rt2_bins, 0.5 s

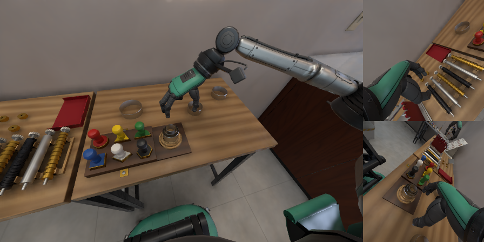R 441 -113 105, 0 0 -100, -1 100 0, 80, tips 15 0 124, 23 94 125, 6 94 125, -10 40 66, -21 39 60. L 416 474 203, 0 0 -100, -94 35 0, 42, tips 15 -18 124, 24 -76 125, 7 -75 125, -10 -41 66, -22 -39 59. Base. Camera 170 -23 397, 60 -21 -77, -26 -96 6

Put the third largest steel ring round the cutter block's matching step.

0 184 67 119 128 128 128 42 128 128 128 128 128 128 128 128 128 128 128 128 128 128 128 128 128 128 128 128 128 143 128 128 128 128 128 128 128 128 128 128 128 128 128 128 128 128 128 128
